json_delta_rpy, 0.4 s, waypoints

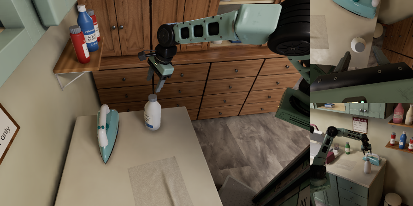R 775 159 279, 25 13 -96, 91 -38 18, 65. Camera 406 636 733, 44 -58 -69, -80 -61 0

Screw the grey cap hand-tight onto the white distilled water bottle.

{"arm": {"position": {"x": -12.7, "y": -7.3, "z": 34.8}, "rotation": {"roll": 8.0, "pitch": -16.3, "yaw": -1.1}, "grip": 1.00}}
